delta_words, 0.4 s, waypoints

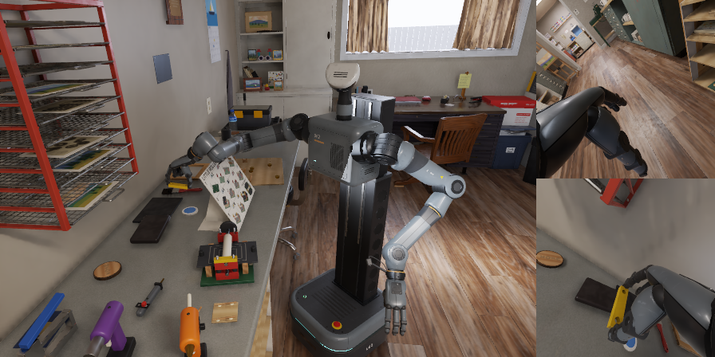R -389 568 1256, -14 99 4, -96 -15 25, 50, tips 17 2 124, 28 92 126, 6 45 64, -14 42 57. L 388 935 869, 0 100 0, 18 0 98, 96, tips 17 13 122, 29 -106 123, 6 -107 125, -18 -107 121. Base. Camera 1568, -2 41 91, 100 4 0

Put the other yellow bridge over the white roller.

R right 79 down 38 near 78 tipnear 1 ccw 7 tipright 4 close 15t502514501i499486501m500500500r500499501 L right 0 B500500500
